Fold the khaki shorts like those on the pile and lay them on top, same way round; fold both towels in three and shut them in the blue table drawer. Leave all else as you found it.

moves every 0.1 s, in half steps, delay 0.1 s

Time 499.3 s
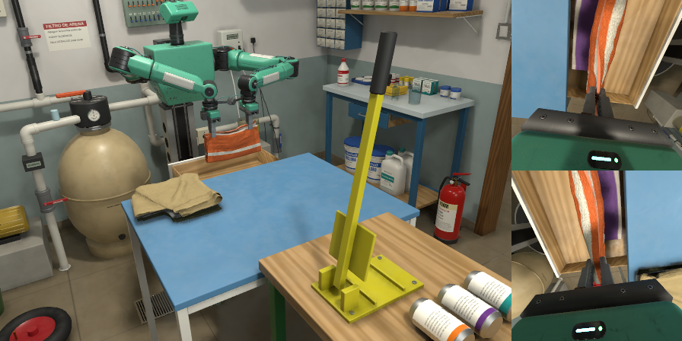C524 R441652695497600505547505412013e356560684 L481652717497600505453495588007e535595792

R475502548 L475502546
R471506557 L468506555498500498500
R467508560498500498500 L467508560
R467510560 L465512560
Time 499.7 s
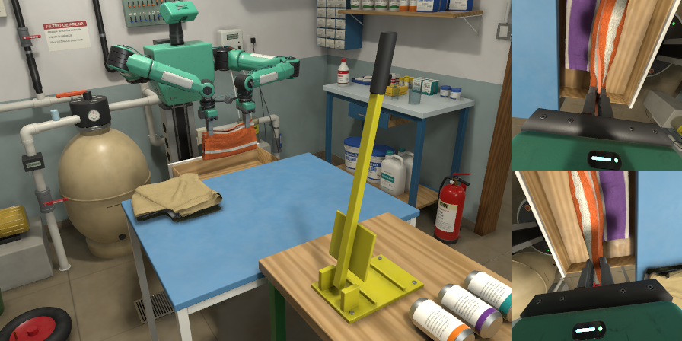C524 R437652704497600504547505412013e354558684 L477652725498600504452496588007e537596796

R467514558e500492502 L467514558
R469518557 L467518558
R469522557500498500500 L468522555
R471526557 L470528555498498500500e503512514
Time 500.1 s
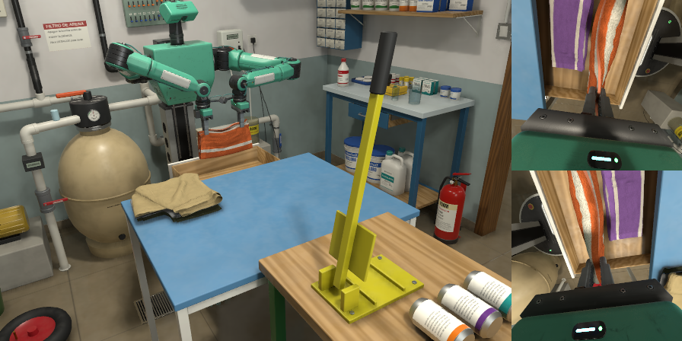C524 R429656718498600503548504412013e354557685 L469656740498600504453496588007e539600801

R470532553 L470532551
R472536551 L472536551
R473542548 L473540546
R476546544e529522500 L476546544
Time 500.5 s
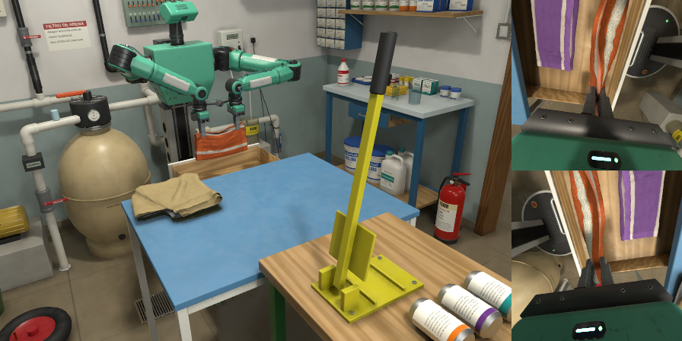C524 R424663727498600503548504412013e356559684 L464663749498600503452497587007e539603803

R481552535 L479552535
R485558528 L483558528
R488562519 L488562519502502500500
R490562512502500502500 L493562514
